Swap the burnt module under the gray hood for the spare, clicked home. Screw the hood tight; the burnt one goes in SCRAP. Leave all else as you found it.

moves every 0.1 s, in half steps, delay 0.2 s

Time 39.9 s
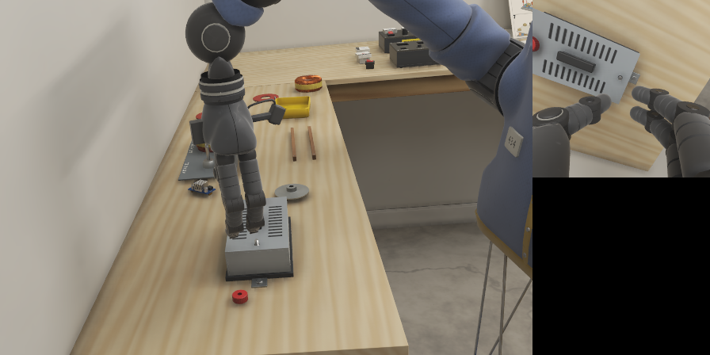C524 R483596442499600499523499403026t500475677i515523678m485524678e517496545

R520496594503588499500e525472585
R521494592503586499500e530472585
R519496589501586498500e529476580
R517504584501584498500e517494578
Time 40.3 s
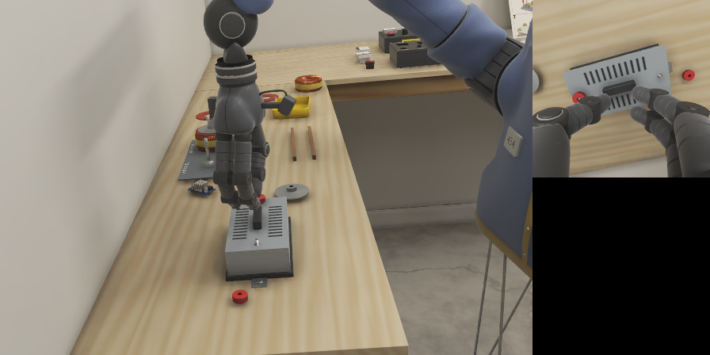C524 R486596462499600499460498408026t500475677i515523678m485524678e517494565

R514516562501576498500e498514561
R508532532503560499500
R503538510502540501500t500506500i500495500m500495500
R503534499502520501500
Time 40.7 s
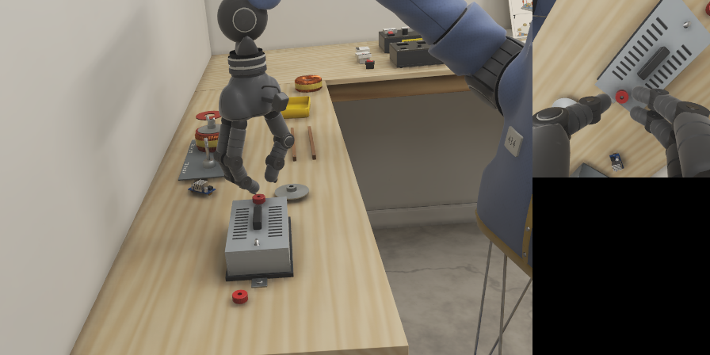C524 R489598478499600498417499445026t500475677i515523678m485524678e520493582

R504520499500508500500t500506500i500495500m500495500
Rt500506500i500495500m500495500
Rt500506500i500499500m500495500
Rt500506500i500500499m500501500
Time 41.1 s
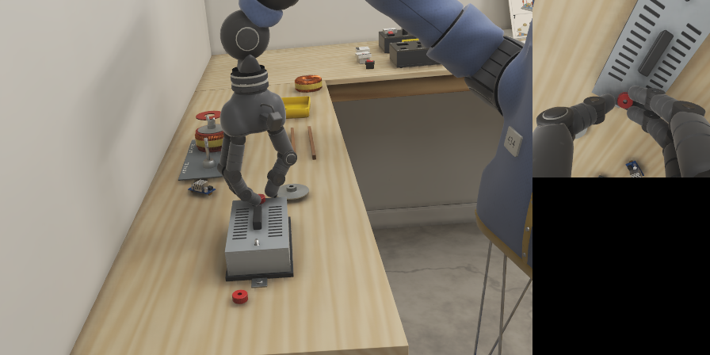C524 R489605478499600499410499457015t500481677i515519678m485519678e517497583

Rt500506500i500500499m500501500
R503500499500484500500t500503499i500497500m500496499
R501498498500456500500t500505497i500493499m500492498e506492496
R499498497500428500500t500508495i500490497m500489496
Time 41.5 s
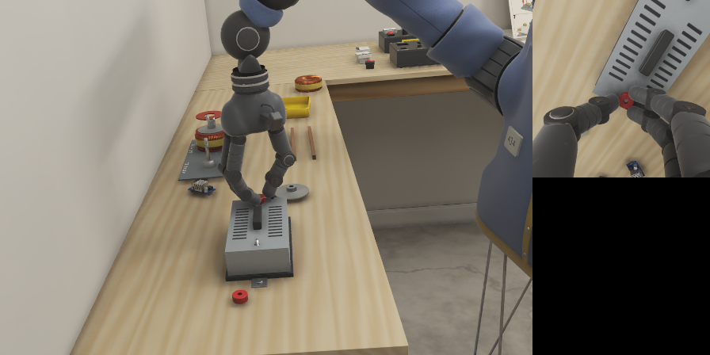C524 R489605478499600499410499456010t500487678i515519678m485519679e516497584

R499498497500410500500t500509496m500491497e515482493
R501498498500402500500t500510496
R501498498499398502500e518478491
R499498497499400502500
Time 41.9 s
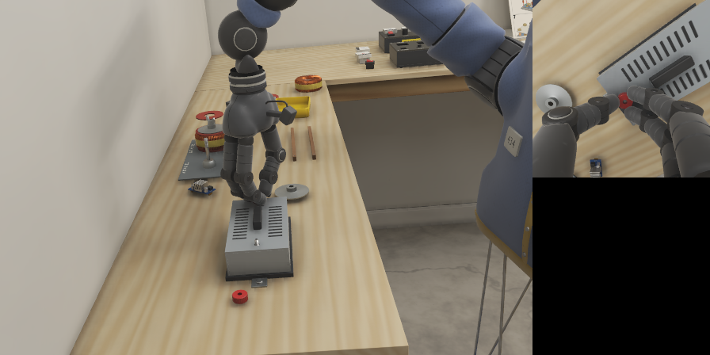C524 R489605479500600499445499416007t500486676i515517678m485515678e519495583

R499498496500400500500i500493498e517480489
R499498496500400500500t500508497i500495499m500495499
R501498496500398500500e520478486
R501498496499398502500t500506497i500497499m500498499
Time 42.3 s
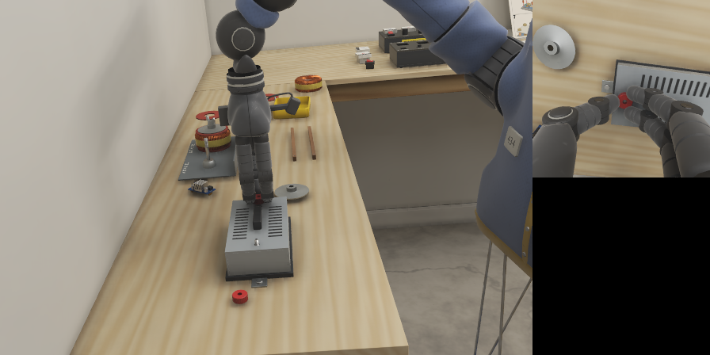C524 R488605479500600499515499401007t500486677i515516678m485515678e523490580

R502498494499400502500e520478484
R501498496500398500500
R501498496500396500500e524476481
R504498495500396500500
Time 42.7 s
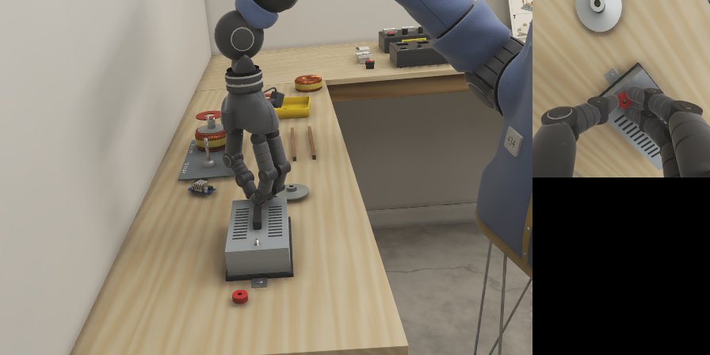C524 R487605478500600499577500436008t500485677i515516678m485515678e528485578

R504498495500394500500e526476480
R503498497500394500500t500506498i500497499
R505498498499396502500e527476478
R505498498499392502500
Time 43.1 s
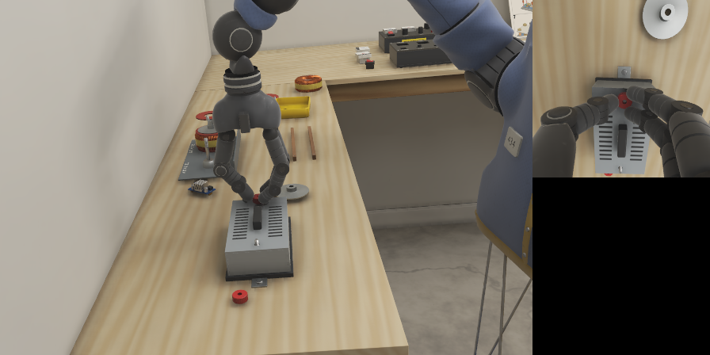C524 R487605477500600500600500498008t500485676i515516678m485515678e533479573

R505496498500394500500t500507498e529476476
R505498498500394500500
R504498499500394500500e531476473
R504498499500394500500
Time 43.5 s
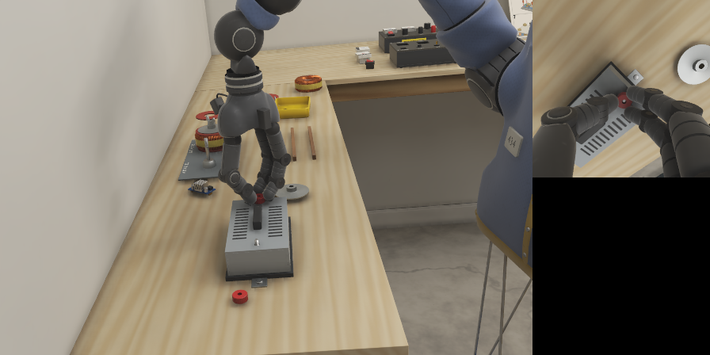C524 R488605477500600500567500574008t500485677i515516678m485515678e539474568

R504498499499394502500
R504498501499394502500e533480473
R506498502499394502500
R504498501502396501500
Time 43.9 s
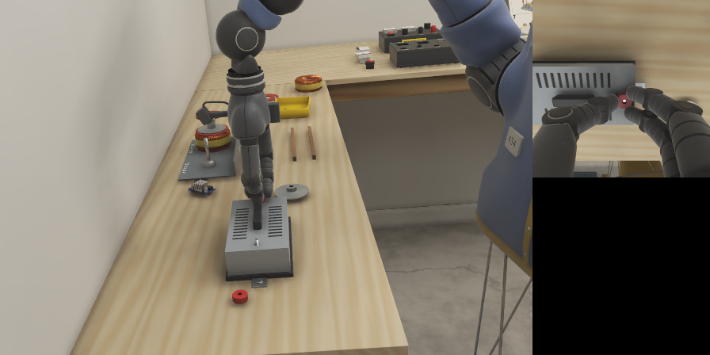C524 R488605476500600499496501600007t500485677i515516678m485515678e546469563

R503498503502394501500e533482467
R503498503500394500500
R503496503499394502500i500499500m500499500
R501496503499406502500t500503499e510494489
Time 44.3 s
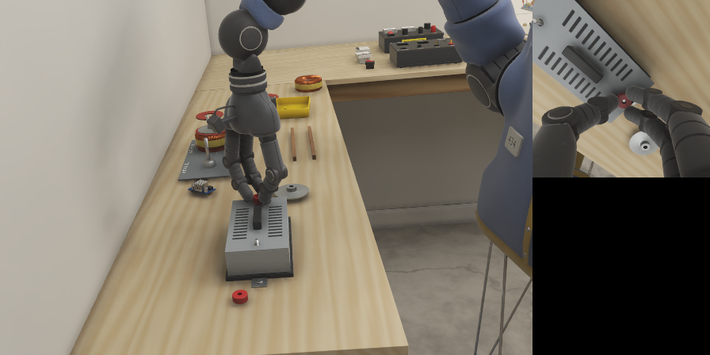C524 R489605477499600500428500569007t500485677i515515677m485515677e554464557

R499496502500420500500t500499500i500501500m500501500e481508517
R499494502500468500500t500498500i500502500m500502500e447528549
R501492498500526500500t500497500i500503500m500504500e422546572
R501492496500572500500t500496500i500505500m500505500e399566581
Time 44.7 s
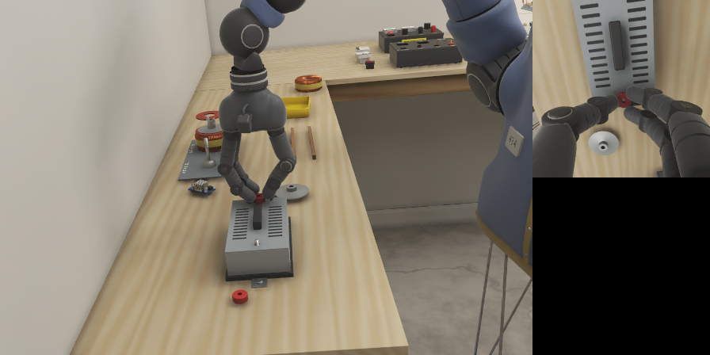C524 R489604477500600499401500514008t500484677i515516678m485515678e557463555

R502494494502594501500t500492500i500506500m500506500e397576570
R502496494503602499500i500504500m500504500
R504496495503606499500t500496499
R502496494502606501500
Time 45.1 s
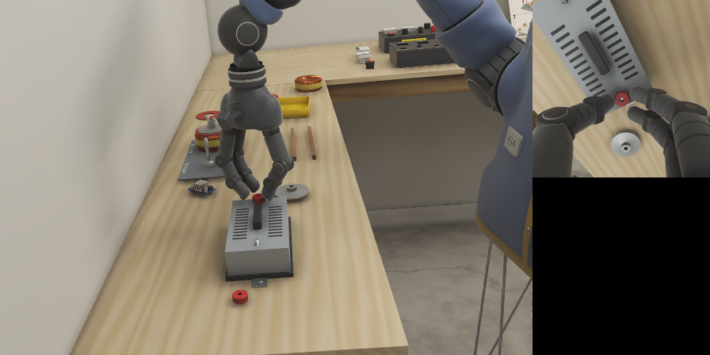C524 R489603477499600499421500562020t500478677i515521678m485521678e539475571

R501498496500606500500
R499500497500606500500e468528512
R498500499500606500500
R501498498502604501500
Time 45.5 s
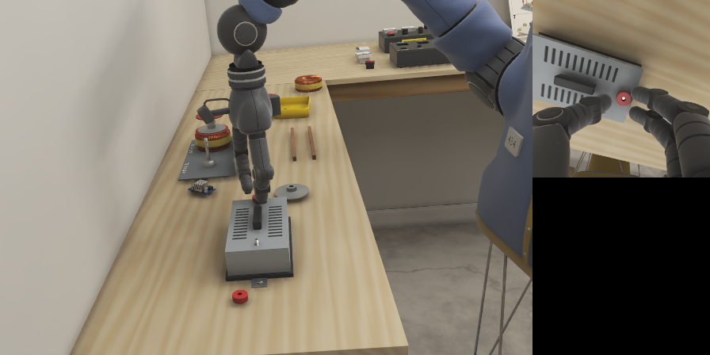C524 R488602477499600499487501599024t500476676i515522678m485522678e530482576

R501498498501604498500e473528510
R501498498501602498500
R502500501500598500500
R502500501502600501500e480524508
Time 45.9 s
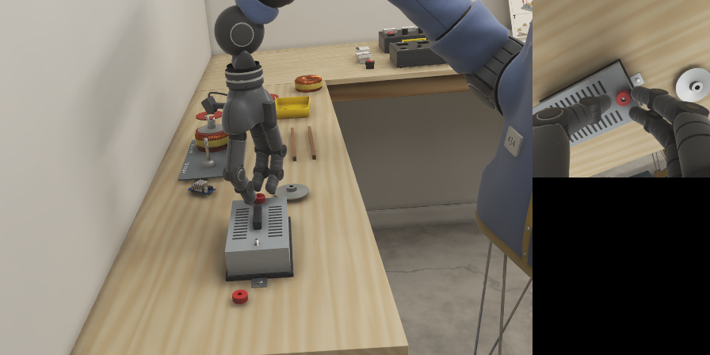C524 R488602477500600499558501581024t500476676i515522678m485522678e525487578

R499498502502596501500e493508502
R502496501502590501500
R503496499500592500500e484518509
R502500501500596500500
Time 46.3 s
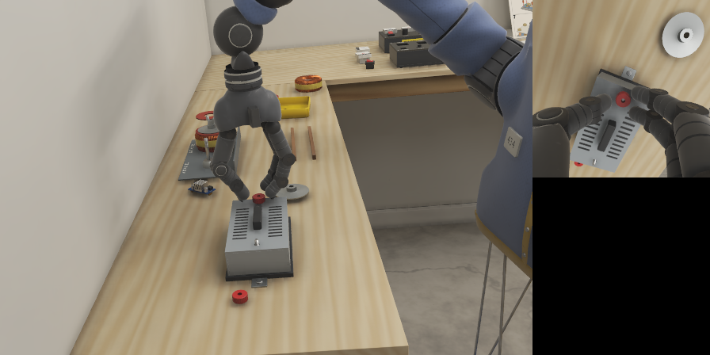C524 R487603477500600500597500524024t500476676i515522678m485522678e521491580

R501498503500598500500
R504498501500600500500e480526510
R504498499500600500500
R506498500501600498500e483522507
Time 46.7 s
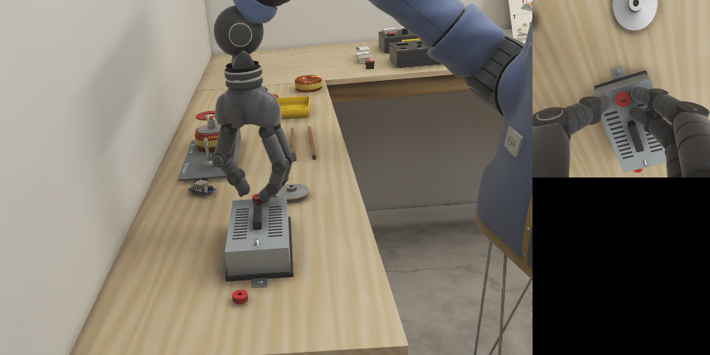C524 R487603478500600499589500455024t500476676i515522678m485522678e518496582

R506498500501602498500
R504498499502602501500
R504500499502600501500e483524505
R505500498500600500500
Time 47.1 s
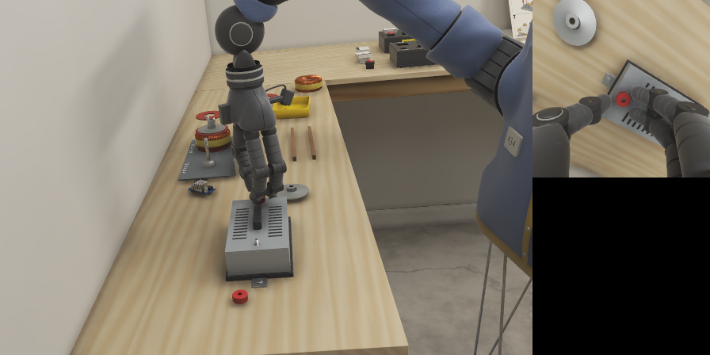C524 R488602478500600499537499407024t500476676i515522678m485522678e514500584

R508500496500596500500e483522505
R507504498500596500500
R505506498500592500500e489514500
R503506497500588500500t500502500i500498500m500499500e508488496
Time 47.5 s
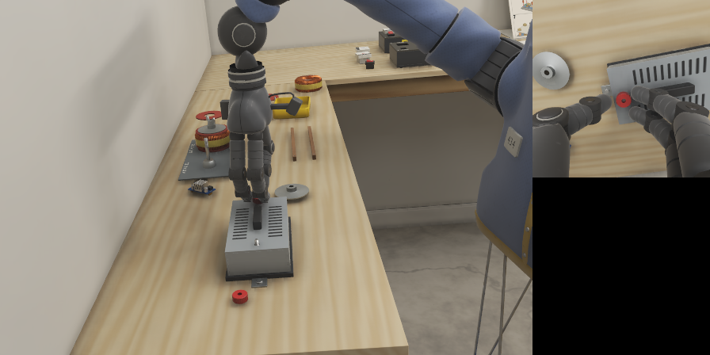C524 R488603478499600499466499406024t500476676i515522678m485522678e511505585

R503502497500582500500t500504500i500496500m500496500e527462490
R506500496500576500500t500504500e538448488
R505498498500548500500t500504500i500496500m500496500e529464491
R503498499500520500500t500504500i500496500m500496500
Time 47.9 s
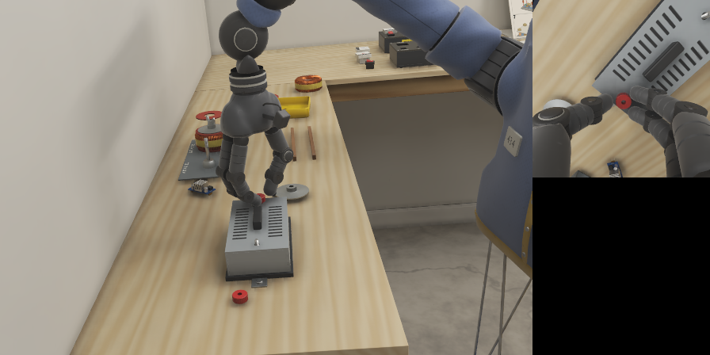C524 R489605478499600499418499443019t500478676i515520678m485520678e513502584

Rt500504500i500496500m500501500
Rt500504500i500499500m500501500
R503498499500498500500t500504500i500501500
R502498501500476500500t500502499i500498499m500497499
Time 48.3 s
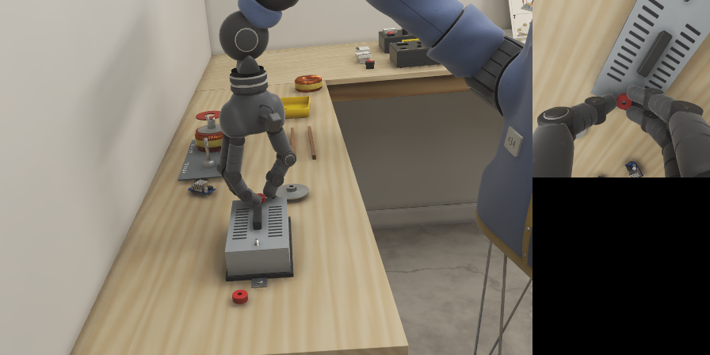C524 R489605478499600499410499457012t500482676i515517678m485518678e517497582

R500498500500448500500t500505497i500494498m500494498e509490499
R500498500500422500500t500507497i500492498m500492498
R500496500499408502500i500492497e517480495
R499496502499402502500t500508497i500494498
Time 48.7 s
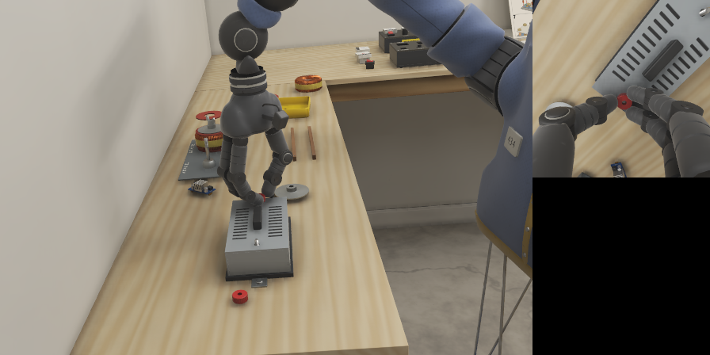C524 R489605478500600499423499436010t500484676i515516678m485517677e518496582

R500496500500400500500m500494498e517480493
R498498499500400500500t500508497
R499496497500400500500i500494498e519478488
R499496497499398502500
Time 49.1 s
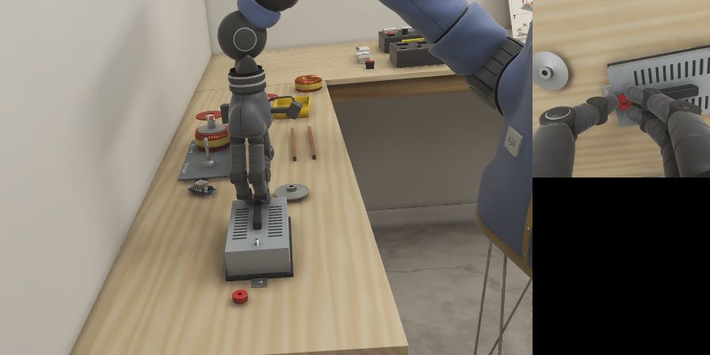C524 R488605478500600499476499403008t500485676i515514677m485516678e521491581

R499496497499398502500e522476486
R499498497500400500500
R499498496500400500500e521476482
R499498496500400500500
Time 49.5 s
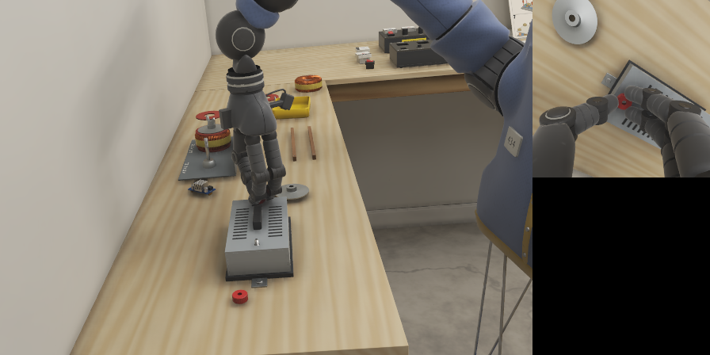C524 R488605478500600499555499416007t500485676i515514677m485516678e526486579

R502496494499398502500e524476481
R502498494499396502500
R502496494499396502500e526478480
R502496494500396500500
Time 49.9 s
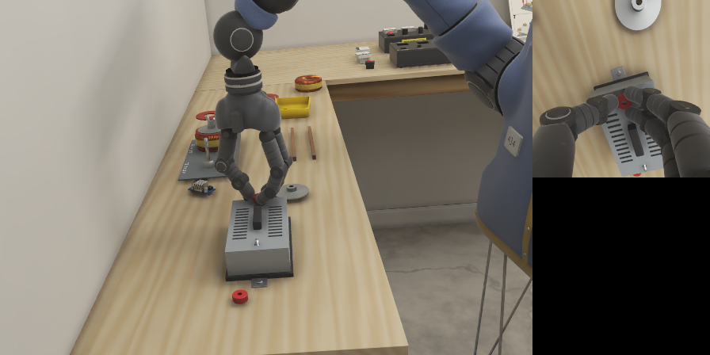C524 R487605478500600500597500475007t500485676i515513677m485516677e531481575

R504498495500396500500e527476478
R504496495500394500500
R506496496500396500500
R505496498500396500500e529478478
